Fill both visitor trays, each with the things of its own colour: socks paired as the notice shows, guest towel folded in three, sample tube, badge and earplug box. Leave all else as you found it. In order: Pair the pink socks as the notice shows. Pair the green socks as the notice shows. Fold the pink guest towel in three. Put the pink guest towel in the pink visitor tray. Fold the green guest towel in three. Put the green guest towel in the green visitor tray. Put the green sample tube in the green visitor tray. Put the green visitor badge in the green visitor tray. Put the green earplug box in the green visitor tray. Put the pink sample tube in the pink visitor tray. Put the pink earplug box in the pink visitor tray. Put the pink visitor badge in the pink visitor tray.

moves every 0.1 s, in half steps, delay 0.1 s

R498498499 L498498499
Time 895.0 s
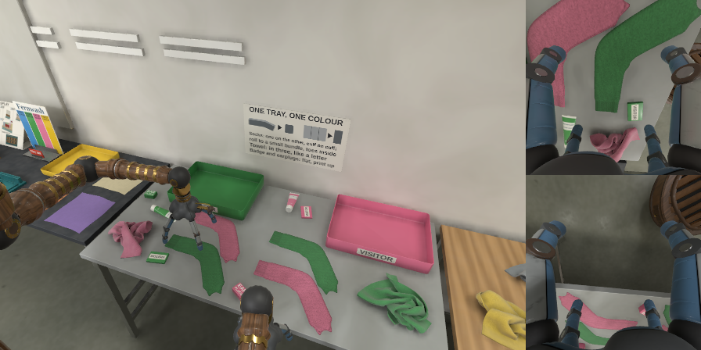C536 R493742353500600500448500586195t500390679i609500679m500609679r391500679e472682251 L419742480500600500552500414196t500610679i610500679m500390679r390500679e318679505

R500494500 L497492498500504500500
R502484501503502500500 L497484498502510501500
R504474501504504498500 L495474496504518501500
R507466500505504496500 L494464495506524502500
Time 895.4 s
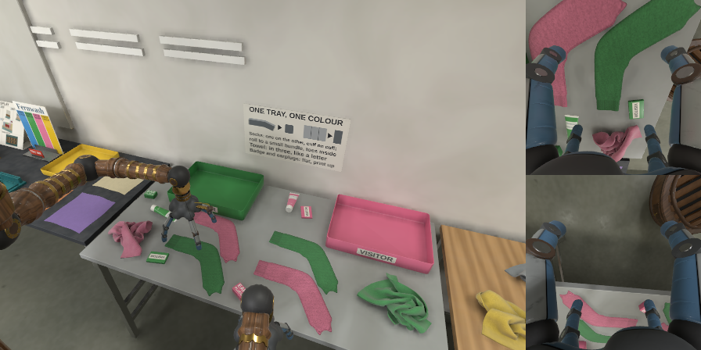C536 R493740353500600501449499586195t500390679i609500679m500609679r391500679e472682251 L419740480500600501547501412196t500610679i610500679m500390679r390500679e318678506

R506458502507504497500 L491458496508528503500
R508454503507506497500 L490456493508530503500
R510454503508506496500 L492454494506530505500e513456507
R509454501508506496500 L492454494506532505500
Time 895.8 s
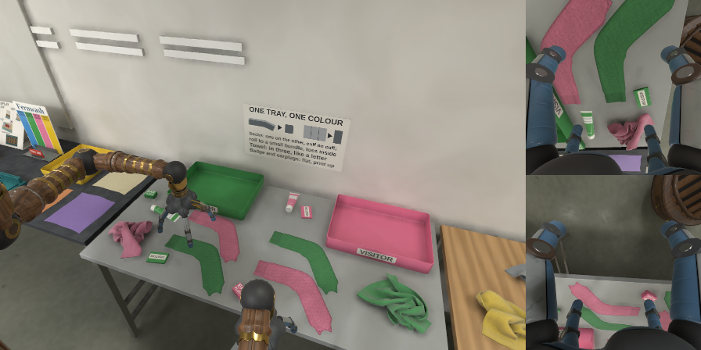C536 R496731354503600506453496588195t500390679i609500679m500609679r391500679e473679249 L417731479499600507526507404196t500610679i610500679m500390679r390500679e319671507

R508454503507506497500 L492452494508532503500e508446506
R509454504507506497500 L491452496508532503500e503426507
R509454504507506497500e503494502 L489452495506532505500e505426504
R509454501508506496500e502482497 L489454495506530505500e504448501
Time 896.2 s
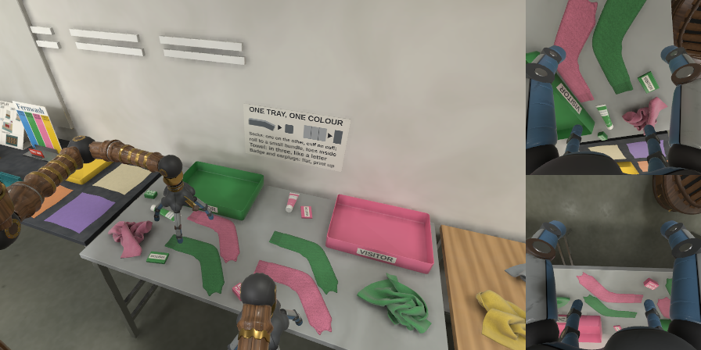C536 R498720355506599511457492590195t500390679i609500679m500609679r391500679e473676248 L415721479498599513501513401196t500610679i610500679m500390679r390500679e320658508

R508454503508504496500e504476495 L490454493505532504500e503464500
R508452503507504497500e504480498 L491452496506532502500e501466498
R509454504508506499500e503486502 L491454496508530503500
R509454504508506496500e503484500 L489454495508530503500
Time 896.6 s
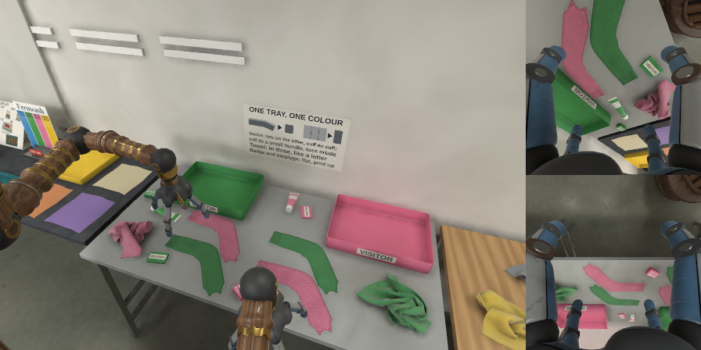C536 R501710356509598516460488591195t500390679i609500679m500609679r391500679e473672247 L414711478500598519476518405196t500610679i610500679m500390679r390500679e319647508

R509454504508506496500 L489454495506532505500e498454496
R508454503507506497500 L489452495506532505500e496432492
R508452503507506497500 L491452496508532503500e491436491
R508454503508506496500 L491454496508532503500e490456493
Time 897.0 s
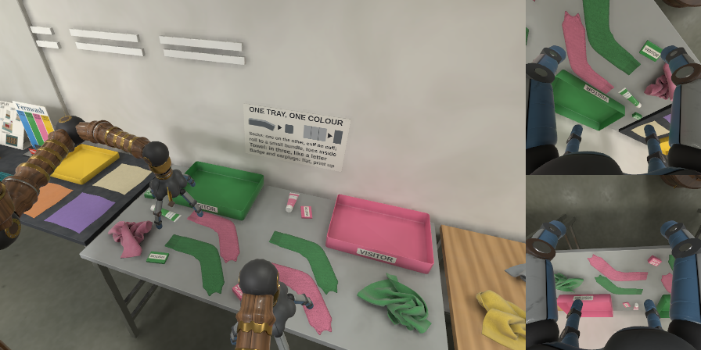C536 R503700357512597521464484592195t500390679i609500679m500609679r391500679e474668246 L412700477503597524453522415196t500610679i610500679m500390679r390500679e317636507

R509454504508506496500 L489454495506530505500e491470496
R509454504507504497500 L489454495508530503500e492472494
R509452504508504499500 L491454496508532503500
R508454503510506497500 L491454496506532505500
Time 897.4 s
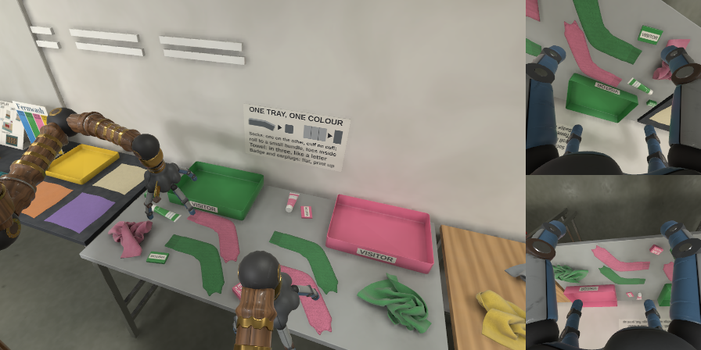C536 R506690358515595526467480592195t500390679i609500679m500609679r391500679e474664246 L410690476507596529433526431196t500610679i610500679m500390679r390500679e314627506

R508454503508506496500 L489454495505530504500
R508454503508506496500 L489454495506532502500
R508454503508506496500 L488454496508532503500
R508454503507506497500e502478504 L488454496508530503500e487480493
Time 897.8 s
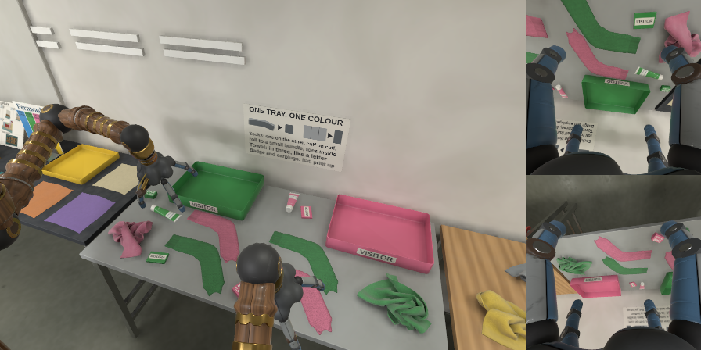C536 R508680360519593531471475592195t500390679i609500679m500609679r391500679e474661246 L409680475512594531417527451196t500610679i610500679m500390679r390500679e310623505

R508458503507506497500 L491458496508528503500e487478493
R506462502505504496500 L492464497506526502500
R504470501504504498500 L492470497503520502500
R503478502504502498500 L494478498503514502500
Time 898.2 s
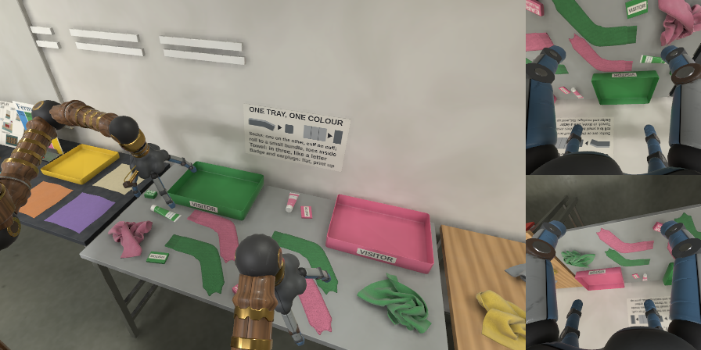C536 R510671360522591535474471592195t500390679i609500679m500609679r391500679e475657246 L407671475517593533408527471196t500610679i610500679m500390679r390500679e306619504

R502488501 L497486498
L497494498500502500500
hold
L498500499
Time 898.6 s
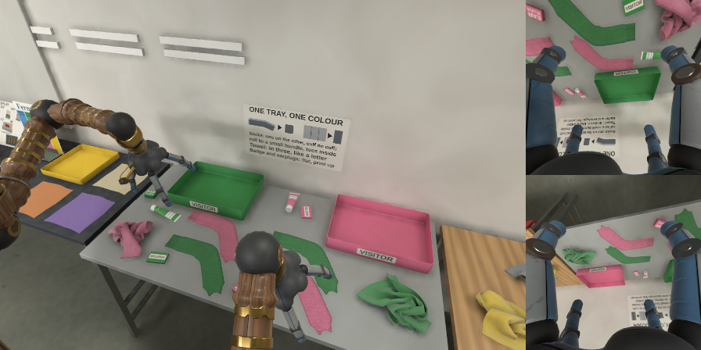C536 R511669361523591536475470592195t500390679i609500679m500609679r391500679e475656247 L407669475518593532407527476196t500610679i610500679m500390679r390500679e305618503

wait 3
R497496498 L496498499
hold
R497496498500502500500 L497498498
L497498498
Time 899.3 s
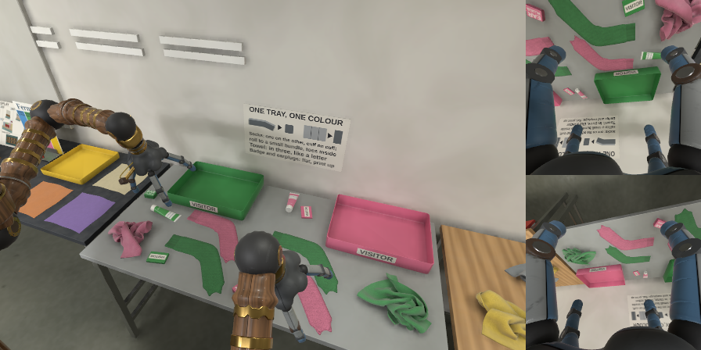C536 R511669361523591536475470592195t500390679i609500679m500609679r391500679e475656247 L407669475518593532407527476196t500610679i610500679m500390679r390500679e304619503

hold
B501499501
B504496505
B509490512
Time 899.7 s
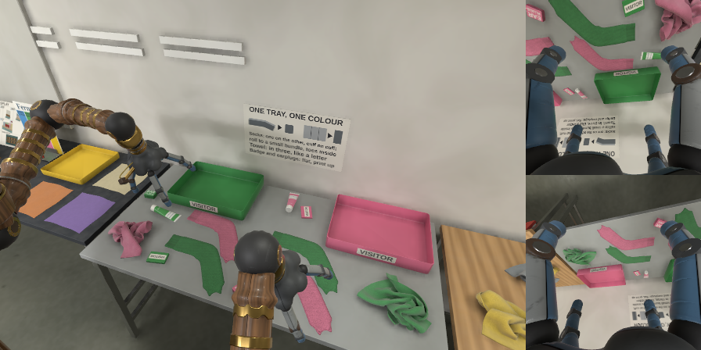C536 R511669361523591535475470592195t500390679i609500679m500609679r391500679e475656247 L406669475518593532407527476196t500610679i610500679m500390679r390500679e305619503

R500502500 B516483520
B522477527
B528472534
B533467540
